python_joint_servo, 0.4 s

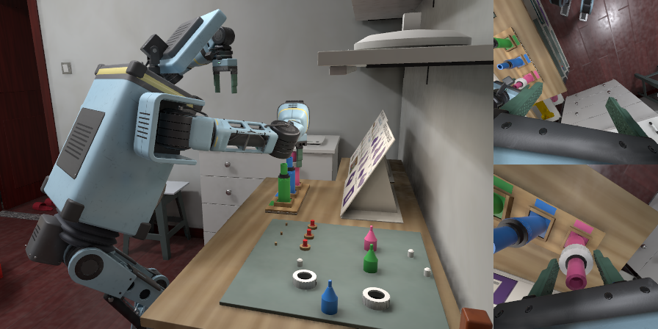R joints 108 15 -64 64 68 -103 58, 635 -124 119, 0 0 -100, 24 97 0, 61. L joints 146 24 -76 84 113 -115 68, 484 120 402, 0 0 -100, 0 100 0, 110. Torso joints 355. Base. Camera -384 -1179 476, 58 78 -24, 80 -60 -3
right.servo_j([1.879, 0.260, -1.123, 1.116, 1.191, -1.805, 1.004])
right.gripper.move(0.061)
left.servo_j([2.552, 0.421, -1.330, 1.462, 1.968, -2.012, 1.184])
left.gripper.move(0.110)
torso.move(0.355)
base.move(0.000, 0.000, 0.000)

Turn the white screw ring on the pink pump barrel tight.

right.servo_j([1.916, 0.273, -1.196, 1.111, 1.259, -1.767, 0.148])
